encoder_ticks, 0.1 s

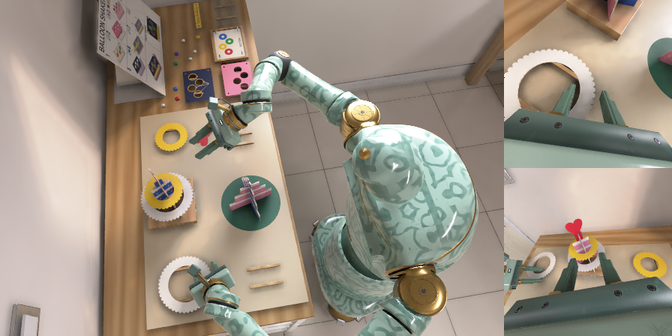R joints 103 57 -54 124 -148 97 20, 595 -219 241, 83 20 -52, 23 -97 -1, 40. L joints 97 37 -79 91 -105 67 -36, 634 69 29, 24 -59 -77, -93 -38 0, 46. Torso joints 175. Base. Camera 499 306 1128, -4 -44 -90, -99 16 -3
3218,2694,1434,3462,359,3147,2280,40,3156,2464,1154,3083,851,2816,1643,46,175,0,0,2048

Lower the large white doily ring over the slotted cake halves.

3218,2694,1434,3462,359,3147,2280,40,3150,2463,1153,3082,849,2810,1643,46,176,0,0,2048
